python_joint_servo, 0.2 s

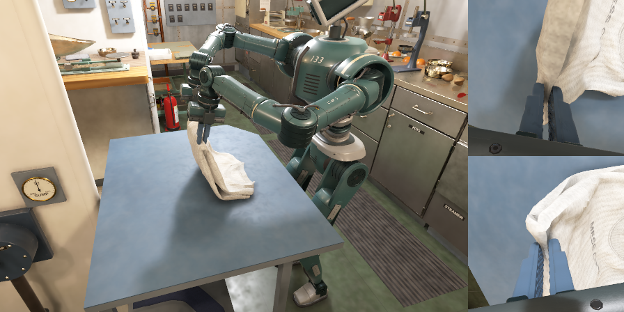R joints 105 26 -105 91 -87 77 -26, 525 -92 1047, 19 0 -98, -98 -1 -19, 8. L joints 82 27 -73 92 -108 97 152, 527 102 1050, 21 0 -98, -98 -1 -21, 7. Torso joints 447. Base. Camera 652 917 1490, -24 -82 -52, -96 28 0
right.servo_j([1.826, 0.453, -1.828, 1.586, -1.516, 1.339, -0.459])
right.gripper.move(0.008)
left.servo_j([1.431, 0.477, -1.281, 1.608, -1.877, 1.696, 2.649])
left.gripper.move(0.007)
torso.move(0.447)
base.move(0.000, 0.000, 0.000)

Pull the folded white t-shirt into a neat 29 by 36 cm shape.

right.servo_j([1.871, 0.467, -1.794, 1.619, -1.456, 1.404, -0.450])
left.servo_j([1.470, 0.480, -1.246, 1.638, -1.805, 1.773, 2.678])
left.gripper.move(0.008)
